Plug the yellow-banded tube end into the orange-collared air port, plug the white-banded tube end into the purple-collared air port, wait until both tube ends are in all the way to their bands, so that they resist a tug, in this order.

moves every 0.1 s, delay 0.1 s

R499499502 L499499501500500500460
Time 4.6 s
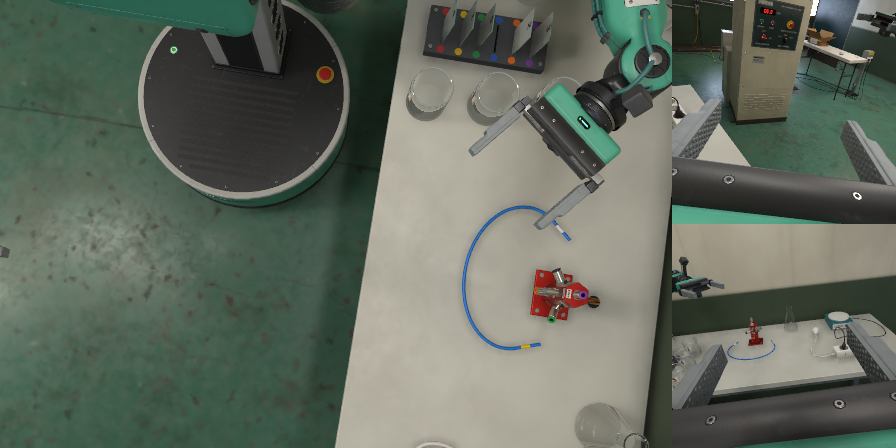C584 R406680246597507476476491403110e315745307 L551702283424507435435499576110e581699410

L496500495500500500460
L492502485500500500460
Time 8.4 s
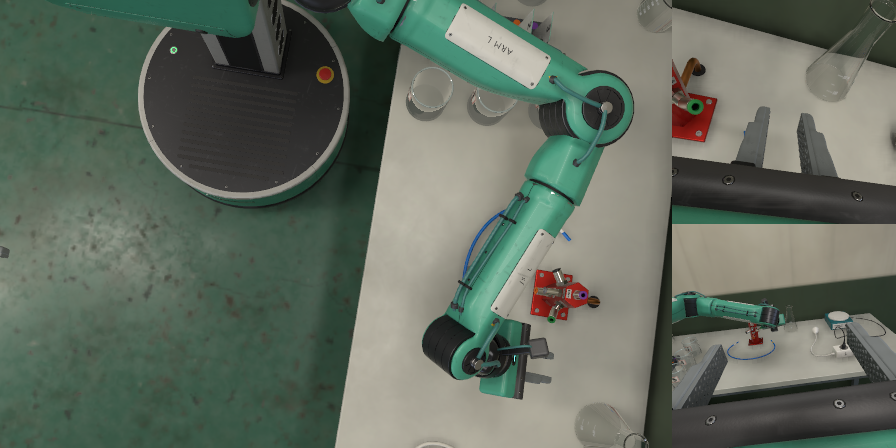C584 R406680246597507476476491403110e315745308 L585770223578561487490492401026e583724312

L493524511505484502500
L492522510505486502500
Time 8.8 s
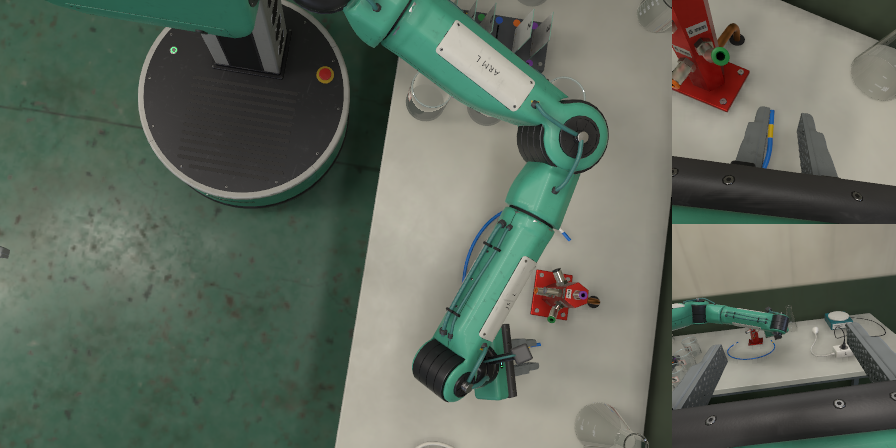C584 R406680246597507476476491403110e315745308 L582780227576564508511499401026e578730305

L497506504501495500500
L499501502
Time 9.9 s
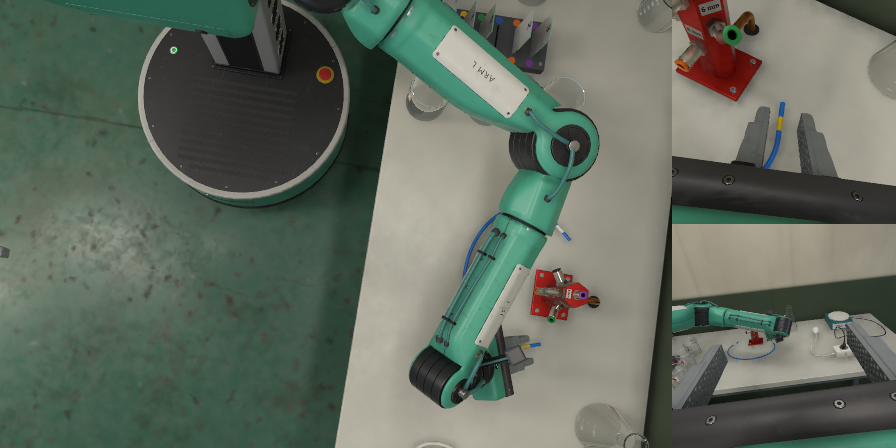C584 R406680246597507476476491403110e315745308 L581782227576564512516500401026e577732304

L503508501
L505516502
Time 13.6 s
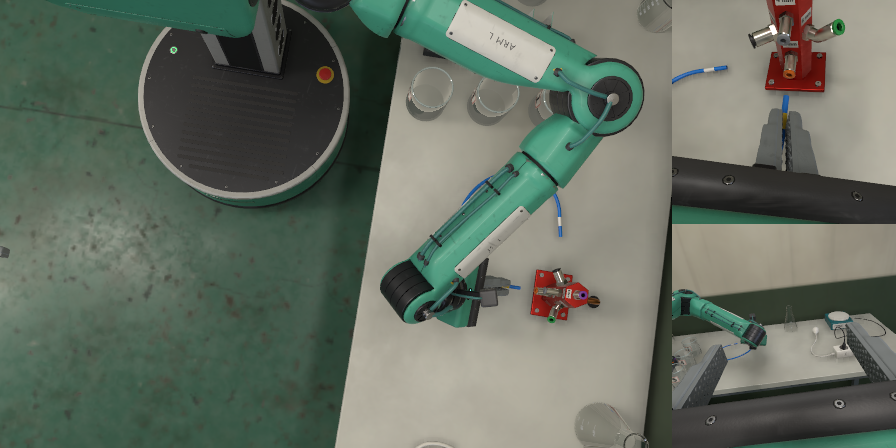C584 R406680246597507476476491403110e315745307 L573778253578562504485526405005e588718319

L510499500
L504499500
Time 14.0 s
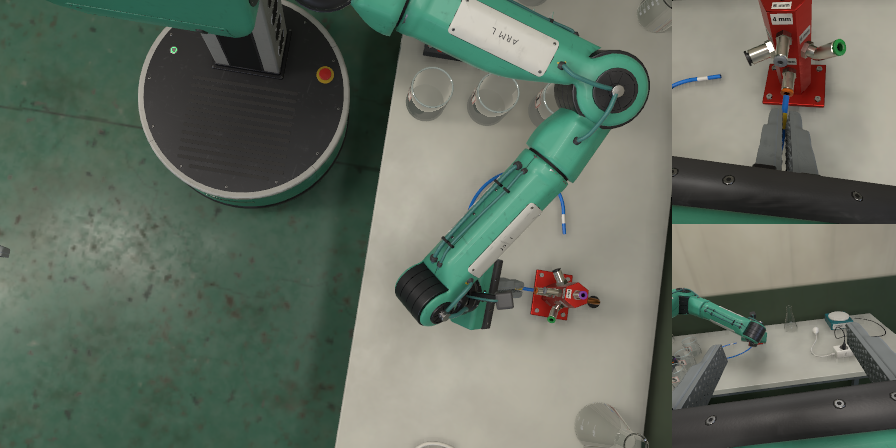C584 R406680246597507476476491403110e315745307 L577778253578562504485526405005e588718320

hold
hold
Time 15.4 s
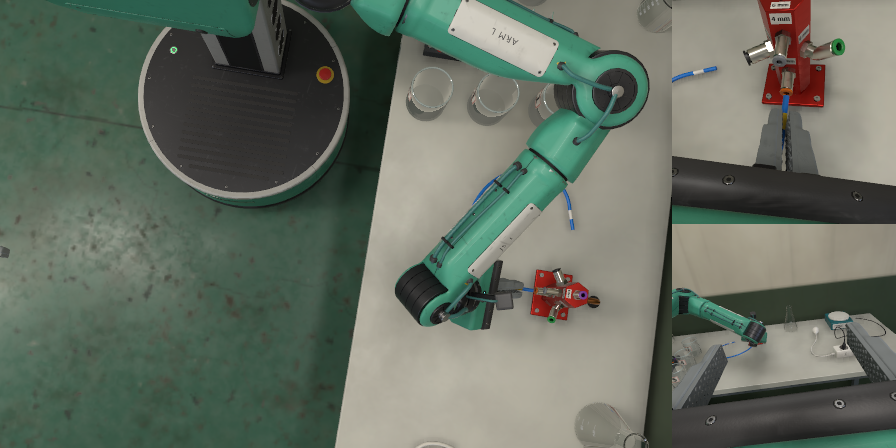C584 R406680246597507476476491403110e315745307 L577778253578562504485526405005e588718320

L501498501
L502499501
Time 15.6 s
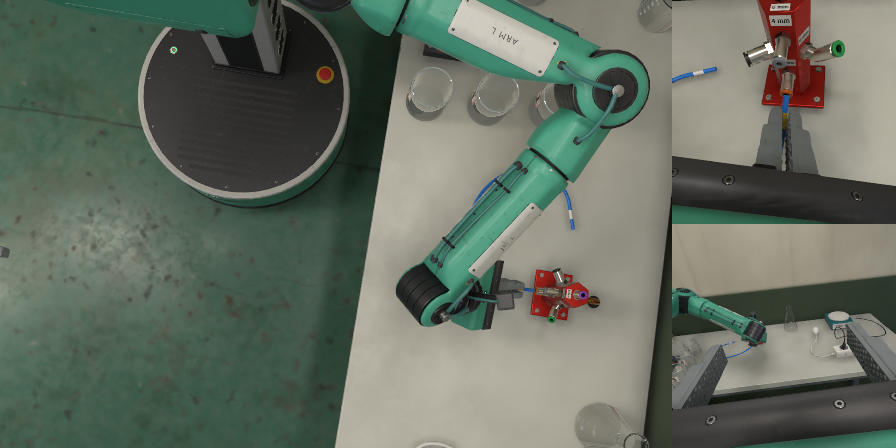C584 R406680246597507476476491403110e315745307 L577777253578562504485526405005e589718320

L503499501
L502499501
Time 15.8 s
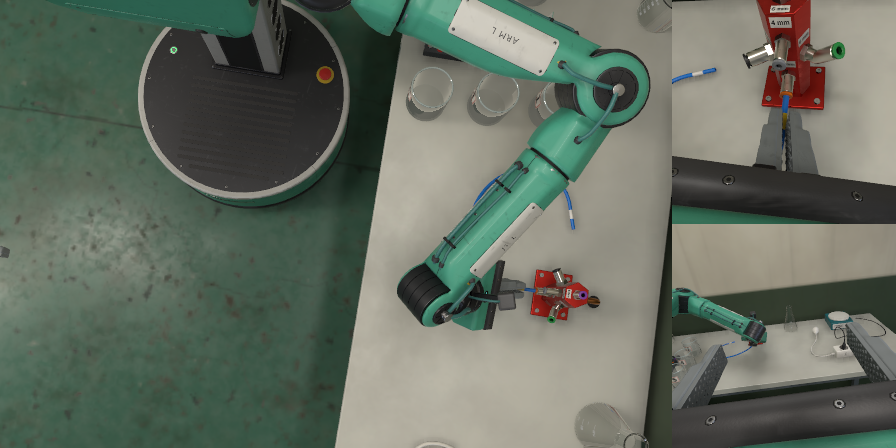C584 R406680246597507476476491403110e315745307 L578778253578562505485526405005e589717321

L502498501
L501498501
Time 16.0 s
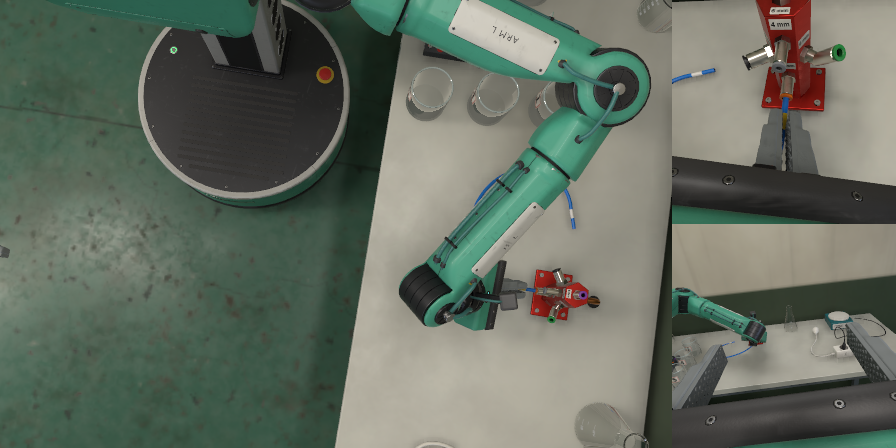C584 R406680246597507476476491403110e315745307 L579778253578562504485526405005e589717321

hold
L500498501
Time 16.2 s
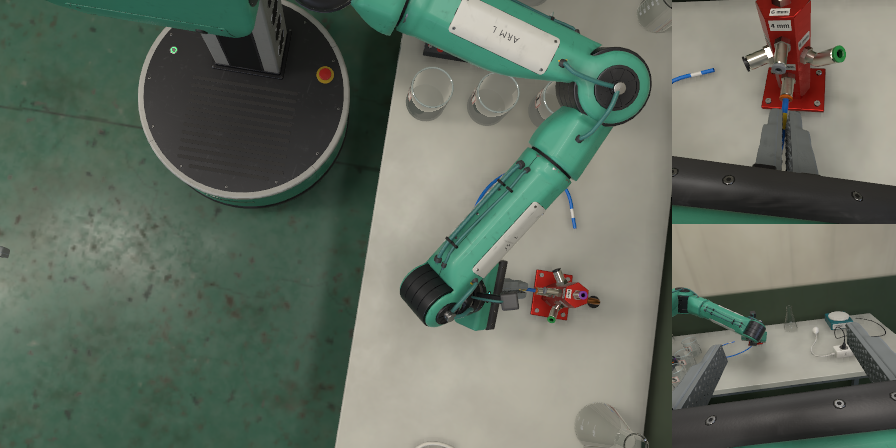C584 R406680246597507476476491403110e315745307 L579778253578562504485526405005e589717321

hold
hold
hold
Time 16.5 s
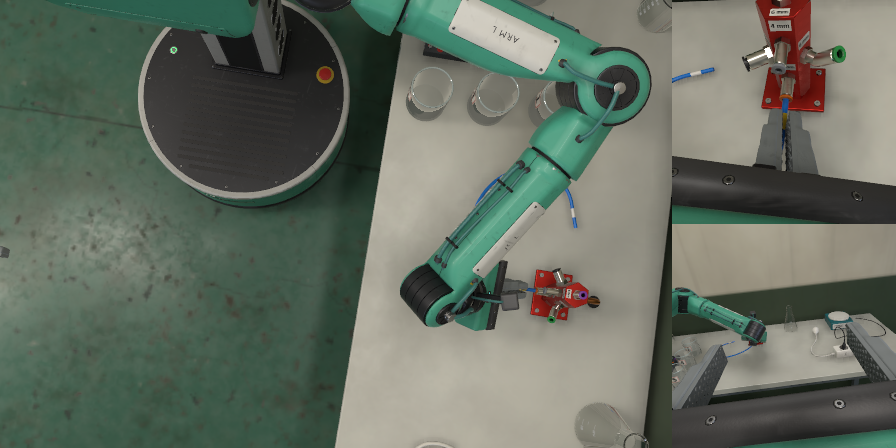C584 R406680246597507476476491403110e315745307 L579778253578562505485526405005e589717321

L503498501
L506498500
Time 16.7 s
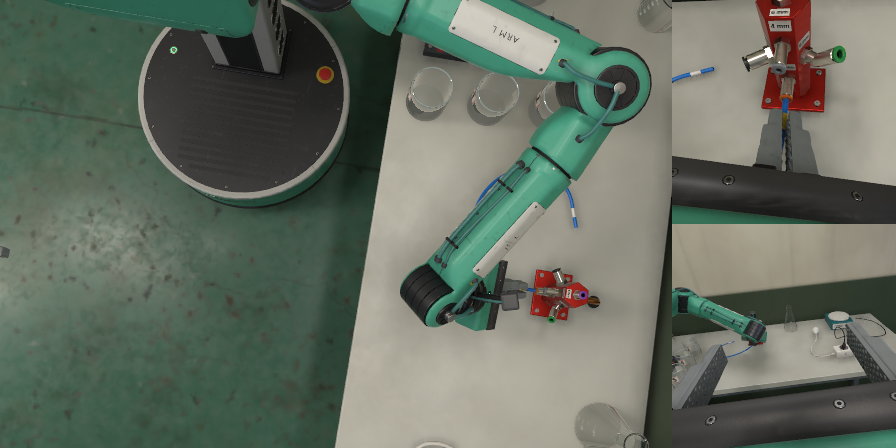C584 R406680246597507476476491403110e315745307 L579778253578562504485526405005e589717321

L507498500
L508499500
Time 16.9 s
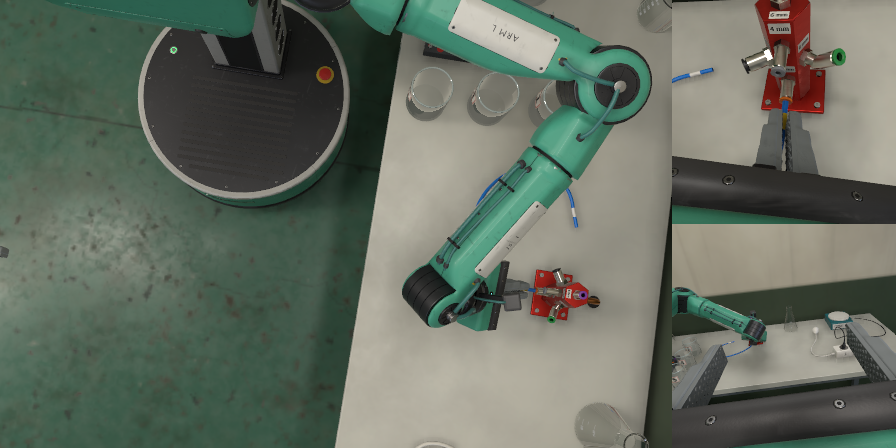C584 R406680246597507476476491403110e315745308 L579777253578563505485526405005e589717321

L510499499
R501499501 L512499499
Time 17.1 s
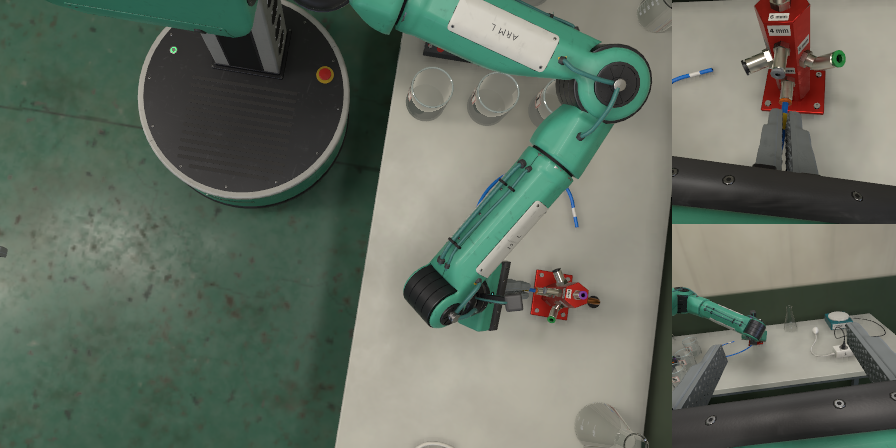C584 R405680246597507476476491403110e315745307 L580777252577563505485526405005e589717321

L513499499
L514499498
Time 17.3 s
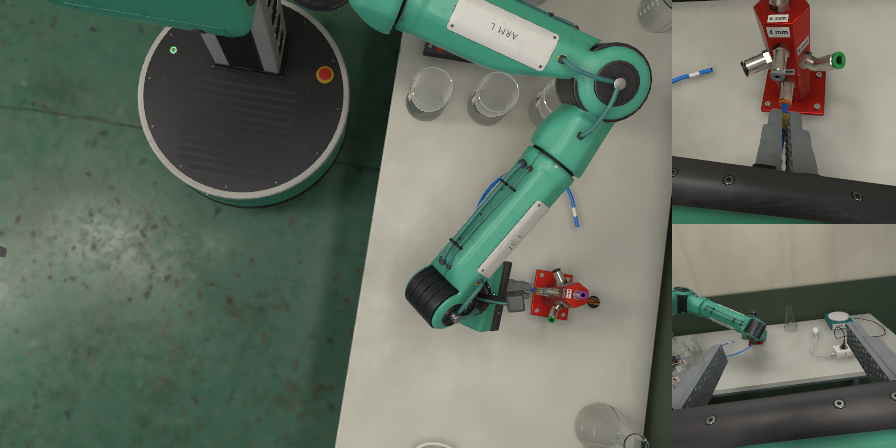C584 R405680246597507476476491403110e315745308 L580777252577564505485526405005e589716322

L514499498
L514499498
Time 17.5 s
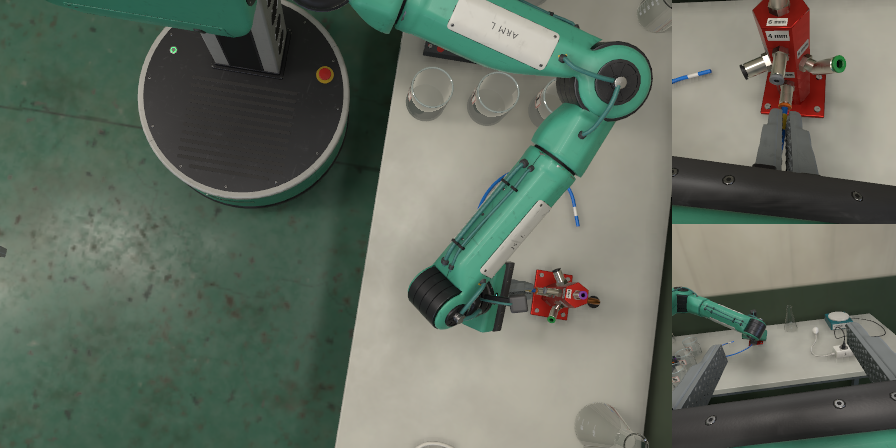C584 R405680246597507476476491403110e315745307 L581777252577564505485526405005e589716322

L516499498
L516499498
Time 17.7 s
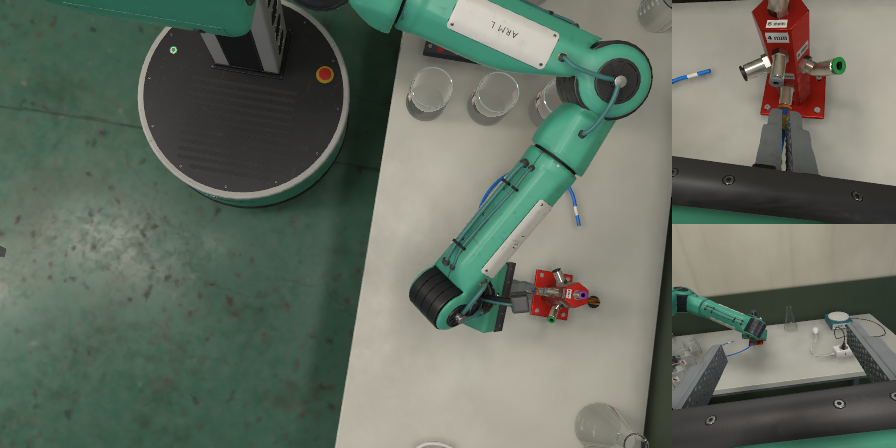C584 R405680246597507476476491403110e315745307 L581777252577564505484526405005e589716322

hold
hold
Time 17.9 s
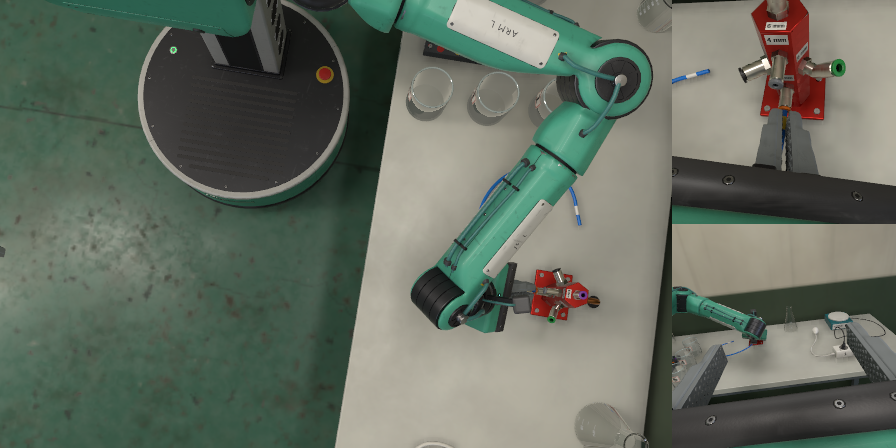C584 R405680246597507476476491403110e315745307 L582777252577564505484526405005e590716322

hold
hold
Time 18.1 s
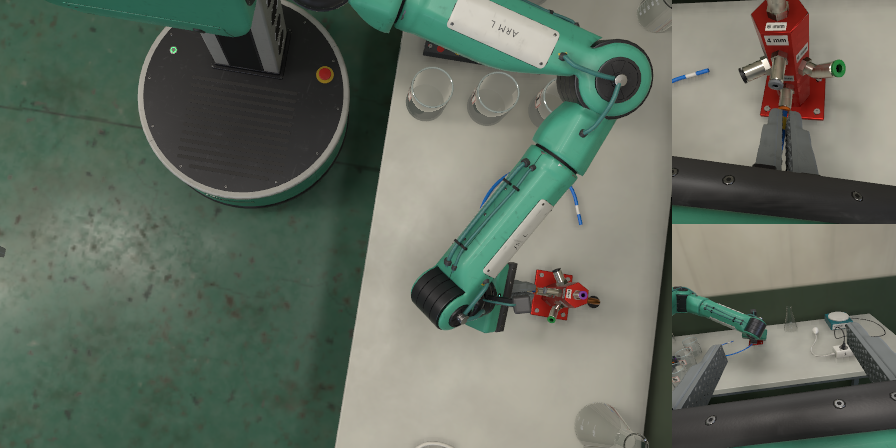C584 R405680246597507476476491403110e315745307 L582777252577564505484526405005e590716322

L515499499
hold
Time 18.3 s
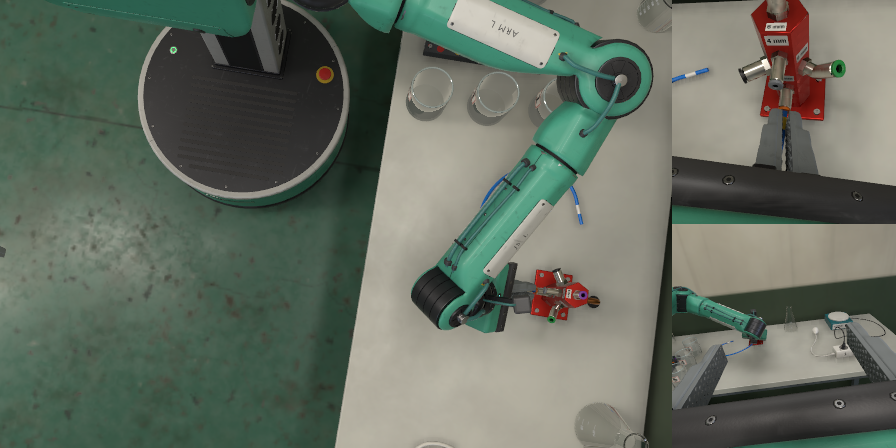C584 R405680246597507476476491403110e315745307 L582777252577564505484526405005e590716322

hold
hold
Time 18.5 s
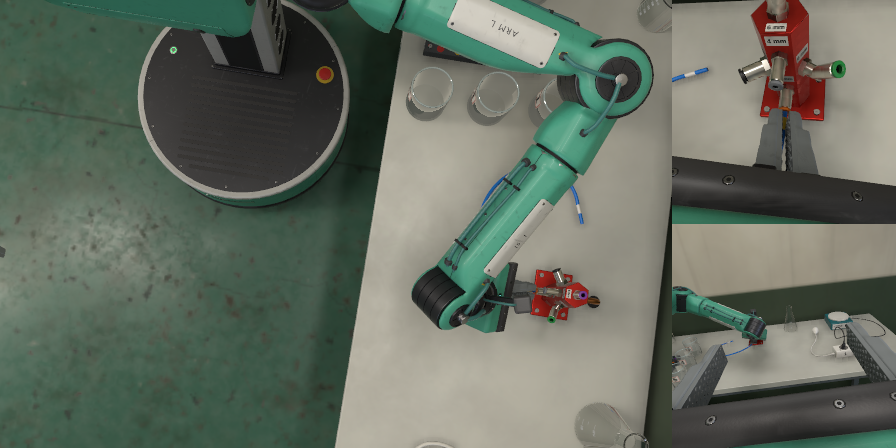C584 R405680246597507476476491403110e315745307 L582777252576564505484526405005e590716323

hold
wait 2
L516499498
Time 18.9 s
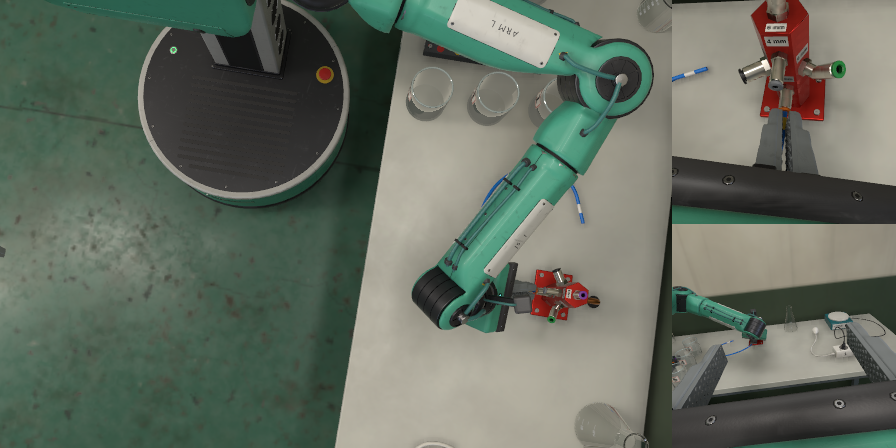C584 R405680246597507476476491403110e315745307 L582777252576564505484526405005e590716323

L517499498
hold
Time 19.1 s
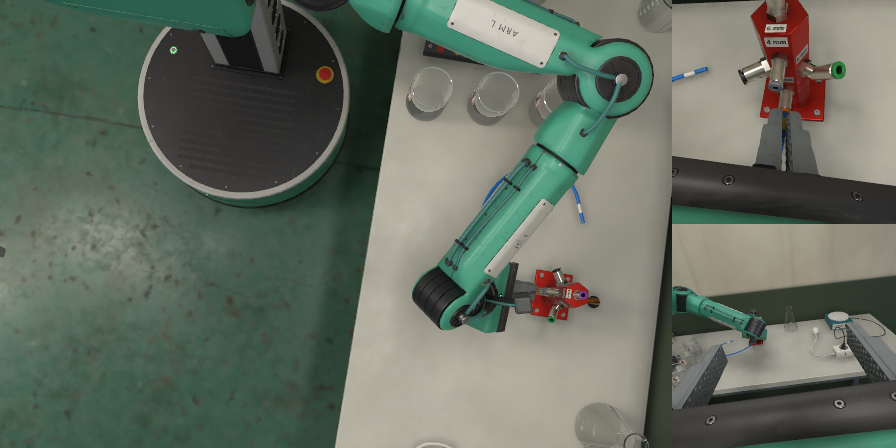C584 R405680246597507476476491403110e315745307 L583777252577564505485526405005e590716323

hold
L513499499
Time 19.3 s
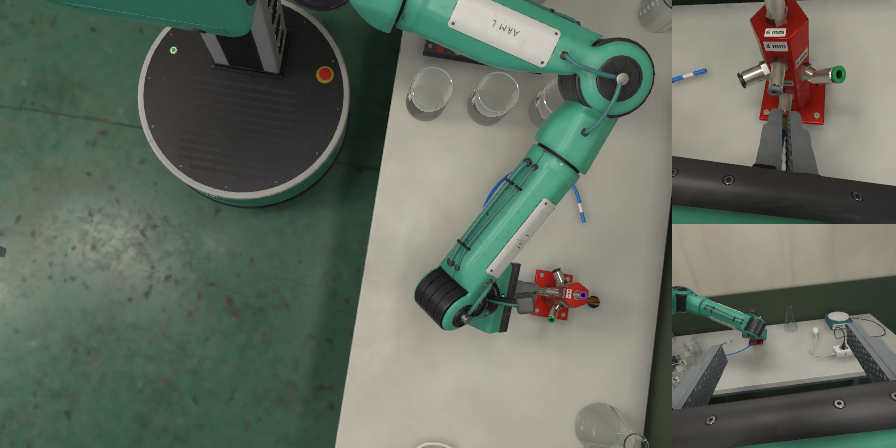C584 R405680246597507476476491403110e315745307 L583777252577564505485526405005e590716323

hold
hold
hold
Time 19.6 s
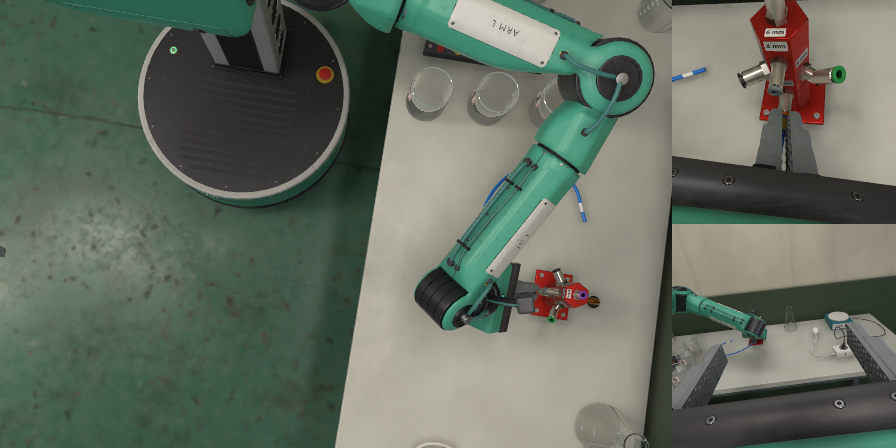C584 R405680246597507476476491403110e315745307 L583777252577564505484526405005e590716323

hold
L510499500
L506499500
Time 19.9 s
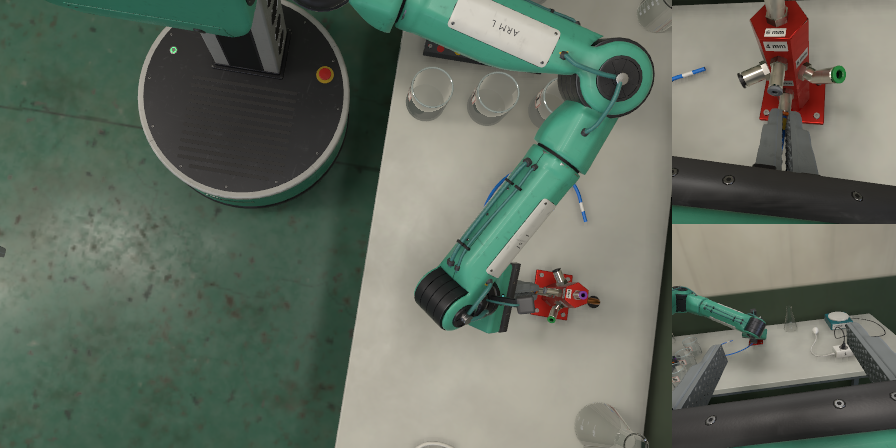C584 R405680246597507476476491403110e315745308 L583777252577564505485526405005e590716323

L503499501
L500499501
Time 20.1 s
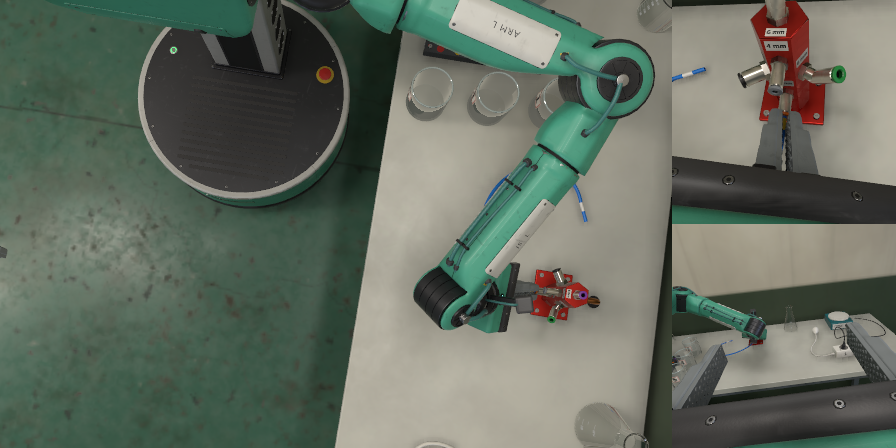C584 R406680246597507476476491403110e315745307 L583777252578563505485526405005e590716323

L497499502
R500499502 L496499502
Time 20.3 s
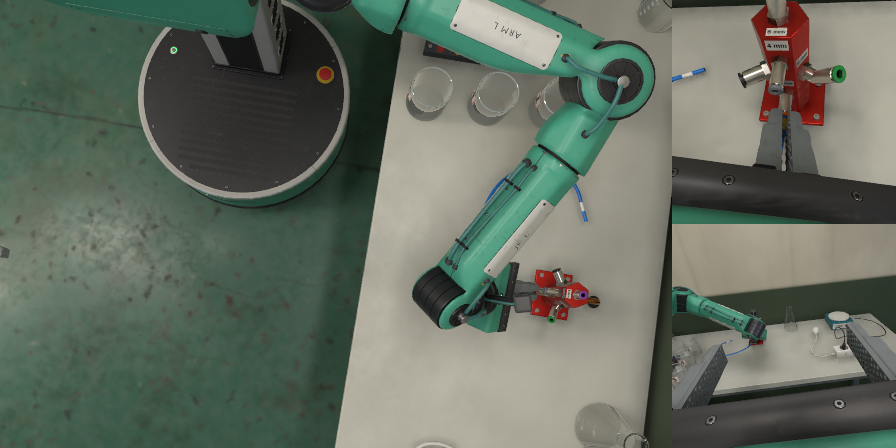C584 R406680246597507476476491403110e315745307 L583777252578562504485526404004e590716322

L495499502
hold
